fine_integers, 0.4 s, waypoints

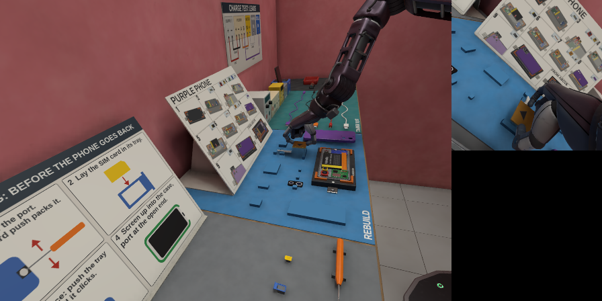R 258 -576 842, 0 -1 -100, 48 -88 1, 23, tips 14 15 91, 14 62 92, 5 38 54, -8 35 48, -18 35 43. Base. Camera 828 -134 1201, -49 -75 -45, -79 60 -12
25752,-57555,84175,30330,7797,-21,2253,1397,1458,9113,1405,6184,9153,549,3758,5416,-820,3508,4840,-1827,3461,4338,0,0,0

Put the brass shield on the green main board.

28318,-47819,84026,30451,7743,10,723,1415,1895,8969,1477,5655,8973,551,3760,5407,-825,3520,4833,-1802,3465,4325,-5,0,0
